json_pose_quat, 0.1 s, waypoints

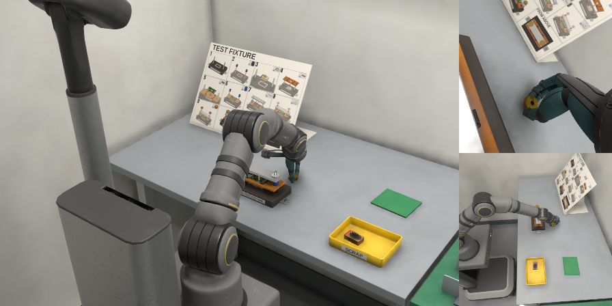R 624 159 14, 0 0 -100, 91 40 0, 21, tips 13 21 104, 20 55 105, 5 55 105. Base. Camera -611 -636 952, 66 56 -50, 62 -78 -5
{"arm": {"position": [0.624, 0.159, 0.014], "rotation": [0.002, -0.546, -0.838, 0.001], "gripper": 0.021, "thumb": [0.013, 0.021, 0.104], "index": [0.020, 0.055, 0.105], "middle": [0.005, 0.055, 0.105]}, "base": [0.000, 0.000, 0.000]}

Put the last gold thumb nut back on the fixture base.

{"arm": {"gripper": 0.007, "thumb": [0.014, 0.040, 0.099], "index": [0.019, 0.045, 0.103], "middle": [0.005, 0.046, 0.102]}, "base": [0.001, 0.001, 0.001]}
